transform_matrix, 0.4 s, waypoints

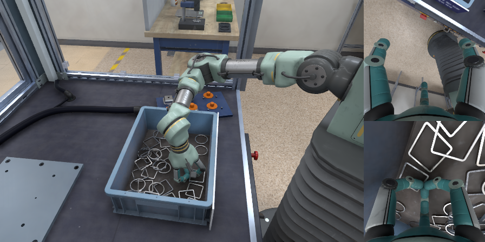R 311 -429 12, -14 15 -98, 53 -83 -20, 1, tips 0 -11 132, 6 4 132, -6 4 133. L 481 108 377, 0 0 -100, 0 -100 0, 142, tips 0 82 147, 71 -41 147, -71 -41 147. Base. Camera 702 -100 703, -55 -51 -65, -68 74 0
right matrix: 0.838 0.528 -0.142 0.311 0.545 -0.826 0.145 -0.429 -0.040 -0.199 -0.979 0.012; gripper: 0.001; thumb: 0.000 -0.011 0.132; index: 0.006 0.004 0.132; middle: -0.006 0.004 0.133
left matrix: 1.000 0.001 -0.002 0.481 0.001 -1.000 0.001 0.108 -0.002 -0.001 -1.000 0.377; gripper: 0.142; thumb: 0.000 0.082 0.147; index: 0.071 -0.041 0.147; middle: -0.071 -0.041 0.147
base: 0.000 0.000 0.000

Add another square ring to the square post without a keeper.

right matrix: 0.838 0.527 -0.142 0.316 0.545 -0.826 0.146 -0.455 -0.041 -0.199 -0.979 0.018; gripper: 0.000; thumb: 0.000 -0.006 0.130; index: 0.002 0.001 0.128; middle: 0.000 0.000 0.128
left matrix: 1.000 0.002 -0.003 0.481 0.002 -1.000 0.001 0.108 -0.003 -0.001 -1.000 0.377
